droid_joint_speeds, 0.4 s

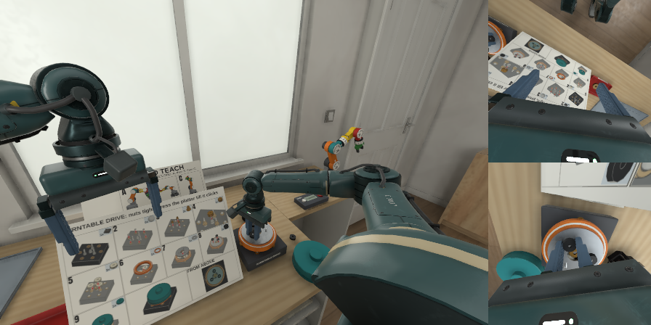R joints 74 73 -87 100 83 -79 110, 427 -405 92, 0 0 -100, 99 12 0, 24. L joints 110 2 -82 78 -72 102 -100, 412 -65 356, 0 0 -100, 0 100 0, 110. Torso joints 392. Base. Camera 98 -62 575, 68 -62 -40, -67 -74 0

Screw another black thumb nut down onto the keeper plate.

[0.00, 0.00, 0.00, 0.00, 0.01, 0.00, 0.11, 0.83, 0.00, 0.00, 0.00, 0.00, 0.00, 0.00, 0.00, 0.00, -0.001, 0.000, 0.000, 0.000]
